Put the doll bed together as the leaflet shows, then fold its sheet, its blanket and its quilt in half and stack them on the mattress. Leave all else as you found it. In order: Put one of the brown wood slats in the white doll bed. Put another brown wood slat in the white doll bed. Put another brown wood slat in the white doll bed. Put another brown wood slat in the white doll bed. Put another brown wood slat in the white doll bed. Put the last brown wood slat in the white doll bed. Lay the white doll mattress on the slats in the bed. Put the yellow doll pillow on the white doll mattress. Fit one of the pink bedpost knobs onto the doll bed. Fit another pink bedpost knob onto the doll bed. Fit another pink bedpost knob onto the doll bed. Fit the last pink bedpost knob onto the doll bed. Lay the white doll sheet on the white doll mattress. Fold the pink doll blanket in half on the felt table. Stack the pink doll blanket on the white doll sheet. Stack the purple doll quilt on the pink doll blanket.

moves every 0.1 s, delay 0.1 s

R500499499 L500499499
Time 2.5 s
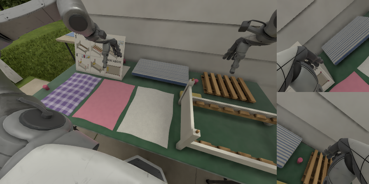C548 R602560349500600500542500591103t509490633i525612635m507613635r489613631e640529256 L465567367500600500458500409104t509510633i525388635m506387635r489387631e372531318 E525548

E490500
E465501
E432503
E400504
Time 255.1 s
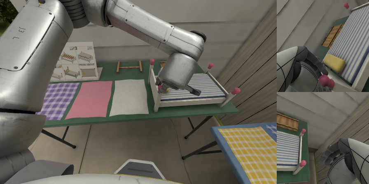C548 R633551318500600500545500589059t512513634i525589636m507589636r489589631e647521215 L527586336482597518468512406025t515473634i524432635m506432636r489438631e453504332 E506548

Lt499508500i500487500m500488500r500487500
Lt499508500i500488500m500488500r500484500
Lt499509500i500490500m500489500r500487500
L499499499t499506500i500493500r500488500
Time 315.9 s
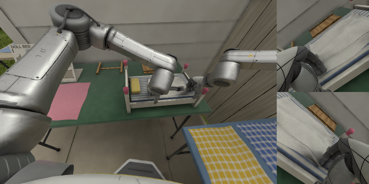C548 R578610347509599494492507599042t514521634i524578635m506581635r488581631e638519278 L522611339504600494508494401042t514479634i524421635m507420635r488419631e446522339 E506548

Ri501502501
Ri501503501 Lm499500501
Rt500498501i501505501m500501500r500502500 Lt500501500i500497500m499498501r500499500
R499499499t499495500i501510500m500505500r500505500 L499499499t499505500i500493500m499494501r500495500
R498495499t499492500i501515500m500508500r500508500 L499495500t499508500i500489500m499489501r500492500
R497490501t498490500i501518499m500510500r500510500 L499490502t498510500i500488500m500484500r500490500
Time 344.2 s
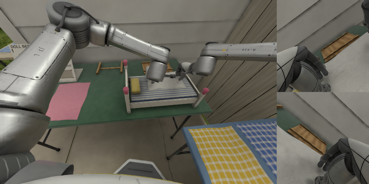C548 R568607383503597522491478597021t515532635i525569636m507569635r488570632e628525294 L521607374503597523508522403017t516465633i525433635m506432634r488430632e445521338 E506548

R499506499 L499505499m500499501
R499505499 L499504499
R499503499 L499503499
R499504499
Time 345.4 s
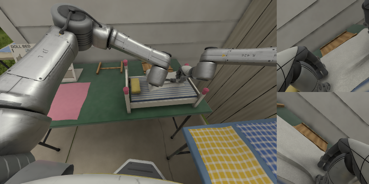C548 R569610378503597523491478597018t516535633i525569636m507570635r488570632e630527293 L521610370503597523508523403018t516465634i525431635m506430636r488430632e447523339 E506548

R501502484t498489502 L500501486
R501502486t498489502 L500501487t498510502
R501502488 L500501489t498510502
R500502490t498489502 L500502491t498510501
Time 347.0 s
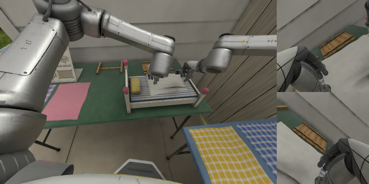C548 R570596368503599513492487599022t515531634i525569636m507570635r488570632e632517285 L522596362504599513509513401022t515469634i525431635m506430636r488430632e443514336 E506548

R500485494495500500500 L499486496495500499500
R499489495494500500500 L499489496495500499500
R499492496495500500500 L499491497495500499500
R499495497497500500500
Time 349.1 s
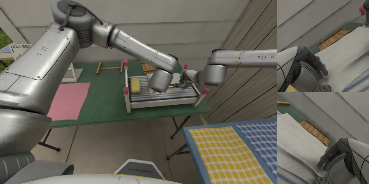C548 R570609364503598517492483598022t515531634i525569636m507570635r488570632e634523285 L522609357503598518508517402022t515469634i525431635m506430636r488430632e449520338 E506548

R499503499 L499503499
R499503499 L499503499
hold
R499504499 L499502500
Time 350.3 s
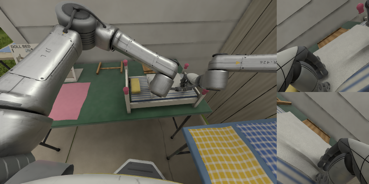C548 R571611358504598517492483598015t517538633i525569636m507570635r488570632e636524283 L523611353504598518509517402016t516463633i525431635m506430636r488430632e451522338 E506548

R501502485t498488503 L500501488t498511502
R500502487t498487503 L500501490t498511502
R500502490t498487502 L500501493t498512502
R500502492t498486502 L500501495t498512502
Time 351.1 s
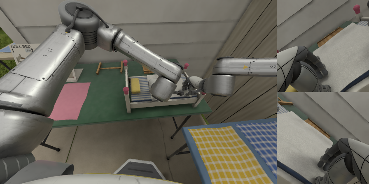C548 R571610351504598517492483598024t515529635i525569636m507570635r488570632e639523278 L524610347504598518509517402024t515471635i525431635m506430636r488430632e454521338 E506548

R498485501499500500500t500502500 L499485502499500500500t500498500
R498482503497500500500t501508499 L498483504497500499500t501492499
R498481507496500500500t502509498e494486502 L498481507497500499500t501492498
R498481511496500500500 L498480510497500499500t501495499
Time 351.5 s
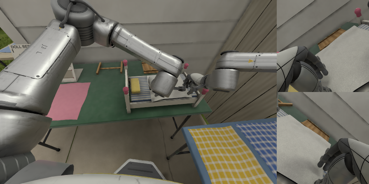C548 R571604352503599515492485599027t514525636i525569636m507570635r488570632e638520277 L523604348504599516509515402027t514474636i525431635m506430636r488430632e451518337 E506548

R498481513497500500500 L498481512496500499500
R498482514497500500500t500501500 L497483514496500499500t500499500
R498485513496500500500 L497485513496500499500
R497488511496500500500 L498488511497500499500
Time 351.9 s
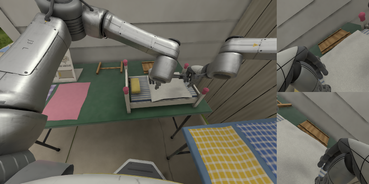C548 R571596357503599510492491599022t515531634i525569636m507570635r488570632e636515279 L523596353505599510509510401022t515469635i525431635m506430636r488430632e444513336 E506548

R498491509497500500500 L498491509497500499500
R499494506497499500500 L498494506497500499500
R499496502 L499497503498500499500
hold
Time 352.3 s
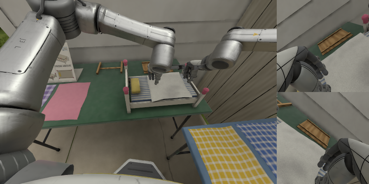C548 R571593361504600504492496600021t515532634i525569636m507570635r488570632e634513281 L523593357506600505509505401022t515469634i525431635m506430636r488430632e441513336 E506548

hold
hold
R498502504t499497500i500504500m500504500r500503500 L498501503t500503500i500496500m500497500r500496500
R498504509t499493500i500507500m500507500r500507500 L498504508t499506500i500493500m500493500r500493500
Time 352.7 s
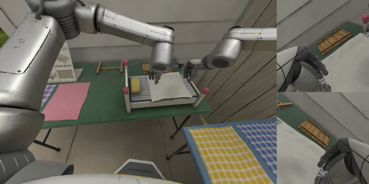C548 R570592362503600504491497600021t515532634i525569636m507570635r488570632e634513281 L523592358506600504509504400022t515469634i525431635m506430635r488430632e440513336 E506548

R497506513500501499500t498490500i500510500m500510500r500510500 L498507513t499509500i500490500m500490500r500490500
R497508516t498489500i500511500m500510500r500511500 L497508516t498510500i500490500m500490500r500490500
R497509519500500499500t498489500i500511500m500510500r500510500 L497509517t498511500i500489500m500490500r500489500
R497509520m500507500r500507499 L497509518500500500500m500493500
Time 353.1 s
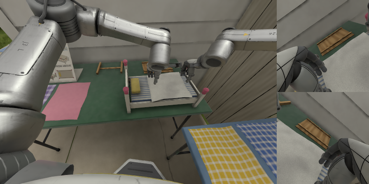C548 R570596369504600503492497600045t514520634i525582636m507582635r488583632e631515286 L522596364506600504509503400045t514479635i525419635m506419636r488418632e439515337 E506548

R497509519501500499500 L497509519
R497509519501500499500e487505518 L498509519m500498500
R497509519501500499500e487506518 L498510518
R497509518 L497510516
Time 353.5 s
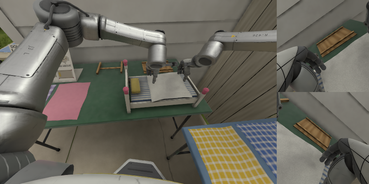C548 R569600378505600503491498600056t513514634i525587636m507587635r488588631e627518293 L522600373506600503509503400056t513485635i525413635m506413636r488412632e439520338 E506548

R498509515501500499500 L497509513501500500500
R498509511 L498509509
R498510507 L499509506
R499509505 L499509504500500500500
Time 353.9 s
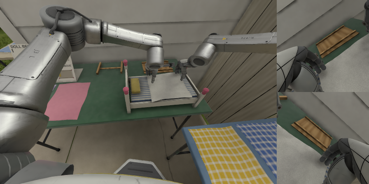C548 R568605384506600503491497600056t513514634i525587636m507587635r488588631e623521298 L521605378506600504509503400057t513485635i525413635m506413636r488412632e439523338 E506548

R499508504 L498509503
R499508503 L498508503
R498507501 L499507502
R499506500 L499505501
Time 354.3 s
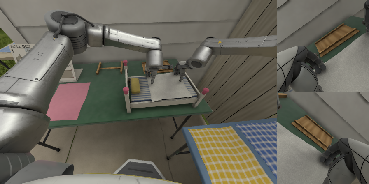C548 R568609386506600503491497600056t513514634i525587636m507587635r488588631e622524300 L521609380505600503509503400057t513485635i525413635m506413636r488412632e440526339 E506548

R499504500 L499504500
R499503499 L499503499
R499504499 L499503499t500500499
L499504499
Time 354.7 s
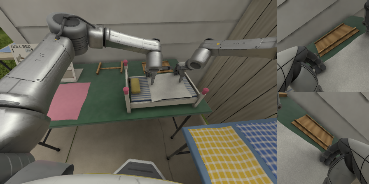C548 R568611387506600504491497600056t513514634i525587636m507587635r488588631e622525301 L521611381506600504509503400057t513485634i525413635m506413636r488412632e440528340 E506548

hold
R500504499
hold
Lt499503501m500502500
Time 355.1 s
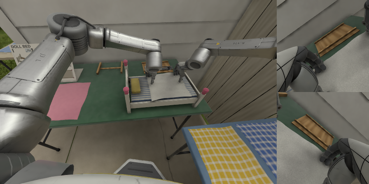C548 R568611387506600503491497600056t513514634i525588636m507587635r488588631e621525302 L521611381506600504509503400056t513483633i525413635m507410635r488412632e440528340 E506548

Lm500503500
R500504498t501505500i500497500m500497500r500497500 Lt500500501i500503500m500501500r500503500
R500504496t501508500i500493500m500494500r500493500 L500503495t500497500i500507500r500507500
R500504494t502510500i500490500m500491500r500491500 L500503493t501494500i500510500r500510500
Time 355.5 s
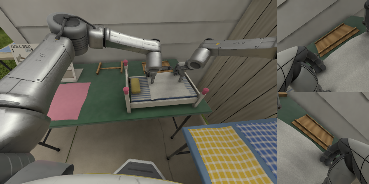C548 R568611387507600503491497600053t513517634i525587636m507585635r488586631e621525302 L521611381506600504509503400051t514479634i525415635m507411636r488414632e440528340 E506548

R500504493t502511500i500488500m500490500r500490500 L501502493t501494501i500510500r500511499
R500504493t500502500i500495500m500497500r500495500 L501502493t500499500i500502500r500501499
R500504493t501512497i499491498m500497499r500495500 L501502492t501485496i499509498m500510499r500499500
R500504492t502526492i498481495m500492498r500495500 L500502492t503471489i498517495m500516497r500499500
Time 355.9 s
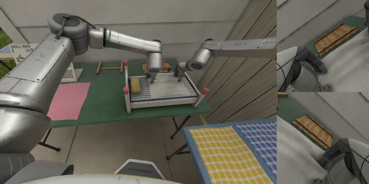C548 R568611385506600504491497600034t515528633i525580636m507577635r488576631e622525300 L521611379506600504509504400038t515470633i525424635m507408635r488423631e441528340 E506548

R501503492t504535486i498474492m499488496 L500502492t503468487i498520494m499517497
R501503493t502527488i498478493m499490497r500497500 L500501493t501478490i499515495m499514498r500504500
R500501494t499509497i499489497m500494499r500496500 L500501493t500486494m500509499r500505500
R499501494t498501501i499492499m500499501r500495500 L500500495t500489496i499512497m500505500r500506500
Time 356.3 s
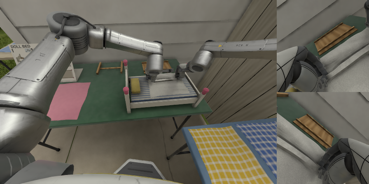C548 R569611382506600504491496600000t520552626i524566632m506565632r488571631e624524299 L521612376506600504509504400003t519450627i524435633m506426633r488425631e441527339 E506548

R499501496t497494504i500495500m500500502r500495500 Lt499493498i499510498r500505500
Rt497490505i500497501m500501502r500496500 Lt498499501i499508499m500500501r500505500
Rt497490504i500498500r500496500 Lt498503502i500505499m500499501r500504500
R499502498499500499500t498493503i500499501r500497500 Lt498505502i500504499r500503500
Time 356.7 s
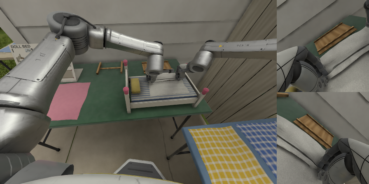C548 R569611382506600504491496600005t518544631i524565634m506566634r488565631e624524299 L521612376506600504509504400003t519451629i524436634m506428633r488432631e441527340 E506548

Rt499495502 Lt498506503i500502500m500499502r500502500
Rt499494502i500501501r500499500 L499501498t498506502i500499500
Rm500500501r500498500 Lt498505502i500498501m500500501
Lt499504501r500501500
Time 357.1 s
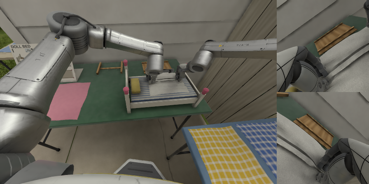C548 R569611382507600504492496600009t517540633i524565635m506566635r488562631e624524299 L521611376506600504509504400010t517457632i524438634m506424635r488434631e441527340 E506548

Lt499503501i500499501
Rt500504499i500496499m500497499 Lt500495498i500503499m500504499
Rt501515495i499489497m500494498 Lt501483493i499510496m500508498
Rt503526488i498482493m500491496 Lt503473487i498516493m500511497
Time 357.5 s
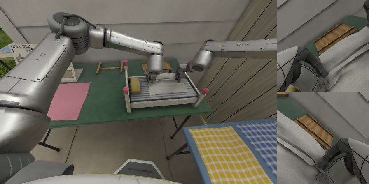C548 R569611382507600504492496600007t517541633i524565635m506564635r488560631e624524299 L521611376505600504509504400009t518457632i524438634m506425634r488435631e441527340 E506548

Rt502525487i498481492m500492496r500499500 Lt502477489
Rt502523489m500492497 Lt502478489
Rt502522489 Lt502477489i498516494m500505499r500501500
Rt502523489i497482493r500499500 Lt502477489
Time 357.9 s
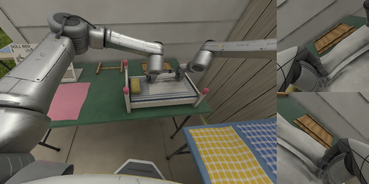C548 R569611382507600504492496600000t518547631i525563634m507562634r489560631e624524299 L521612375505600504509503400002t518452631i524438634m507432633r488435631e441527339 E506548

Rt502523488m499491496r500498500 Lt502477488m500506498r500502500
Rt502523488i497481493 Lt502477488i497518493r500502500
Rt502524488 Lt502477488
R499502497t502524488m500491496 L499499499t502476488i497519493
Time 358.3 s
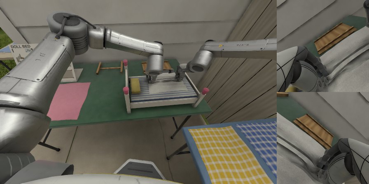C548 R569611382507600504492496600000t518547631i526562635m506562634r489558631e624524299 L521612375506600504509503400001t518452631i525437635m507433633r488437631e441527340 E506548

R499500497t502524488i495481492r500499500 L499497499t502476488m499506499
R499498497t502524488m500490496 L499495499t502476487r500501500
R499495498t502524488 L499493499t502475487i496520492m500506498r500502500
R499491499t502525488 L499491499t503475487m500506498
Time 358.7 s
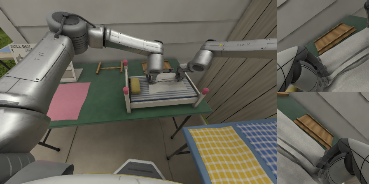C548 R569611381507600504491497600000t518548631i526562635m507561635r489557631e624524298 L521610375506600504509503400000t518452631i526438635m506434634r488438631e441527339 E506548

R499488499t502525488i496480492r500499500 L499489499t503474487
R499488499t502525487 L499488499t503474487m500507498r500501500
R499487499t503525487i495479491m499489495 L499487499t503474487
R499487499t503526486r500499500 L499487499t503474486i494521491r500501500
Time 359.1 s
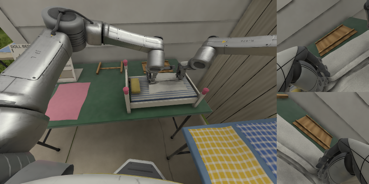C548 R569606381507600503491497600000t518548632i527562636m507561635r489556631e624522297 L521606375506600504509503400000t519451631i528438636m506434634r489440631e440524339 E506548

R498487499t503526487 L499488499t503474486m499507497r500501500
R498489499t503525487 L499490499t503475487r500501500
R499492499t503525487 L499492499t502476487i490516493m500508497r500501500
R500495499t503525487i499478491 L499495499t502476487r500501500
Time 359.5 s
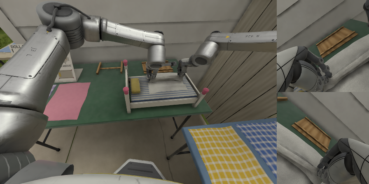C548 R568601381507600504491497600000t518548631i523563636m506559634r489555631e624520296 L522601375506600504509503400000t519448631i532442635m506434634r489441631e439521338 E506548

Rt503525487 Lt502476487
Rt503525487 Lt502477487i491520491r500501500
Rt503526487m499490496r500499500 L498499499t502477488
Rt503526487i491484493 Lt502477487i493522490
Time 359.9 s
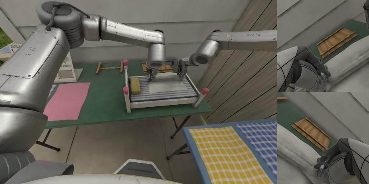C548 R569601381507600503491497600000t519549631i531558635m506559635r489555631e625519296 L522601375506600504509503400000t519447630i527437636m506436634r489442631e439521338 E506548

R499499499t503526487 Lt502478488i495524490
Rt503526487i492482492r500499500 Lt502478488
Rt503525486i494479490m500490495 Lt502478487m500507497
Rt503525486m500489495 Lt502477487
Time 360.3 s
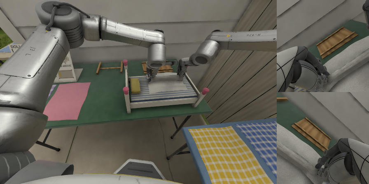C548 R568601381507600503491497600000t519550632i529560636m505559635r489554631e624519296 L522600375506600504509503400000t519447631i525436637m506436634r489442631e439521338 E506548

Rt503525486i494478490r500499500 Lt502477487
Rt503525486i500474489 Lt502477487
Rt503525486 Lt502477487
Rt503525486i494477490m501491495 Lt502477487
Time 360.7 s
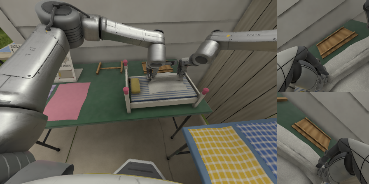C548 R568601381507600503491497600000t519551631i527562636m505557635r489553631e625519296 L522601375506600504509503400000t519447631i524436637m506436634r489442631e439521338 E506548

Rt503525486 Lt502477487
R500497499t503525486 L498497499t502477487
R500493498500500500500t503525486 L498493499t502477487
R500488498t503525486 L498489498t502477487
R500485498t503525486e499493498 L498485497t502477487
